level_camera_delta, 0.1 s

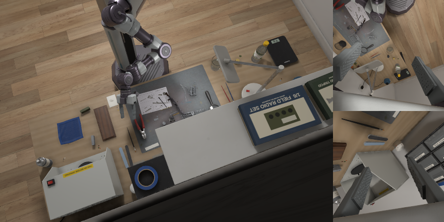R -227 1443 400, 5 55 -84, 90 -38 -19, 70. L 53 880 856, 0 100 0, 42 0 91, 104. Camera 2376, 0 96 29, 100 0 0

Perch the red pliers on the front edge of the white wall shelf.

R511529513514478512500 L500500500500500500500
